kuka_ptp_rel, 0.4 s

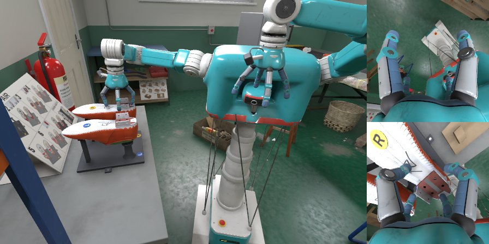R joints -47 82 62 119 -85 105 75, 222 -568 187, 1 -5 -100, -43 90 -4, 83, tips 0 -49 123, 48 0 123, 0 48 122, -49 0 123. L joints 121 23 -70 82 -61 97 -2, 350 -55 326, 0 0 -100, 0 -100 0, 126, tips 0 73 123, 73 0 123, 0 -73 123, -73 0 123. Torso joints 412. Base. Camera 911 -198 535, -85 -12 -51, -16 99 2

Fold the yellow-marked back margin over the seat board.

R: PTP_REL {A1 0.97, A2 -1.91, A3 2.97, A4 3.72, A5 4.74, A6 2.25, A7 3.16}
R: GRIP(81.0)
R: SET_middle({middle_x 0.0, middle_y 6.6, middle_z 1.2})
L: PTP_REL {A1 -0.02, A2 0.11, A3 0.02, A4 0.18, A5 0.01, A6 -0.04, A7 0.08}
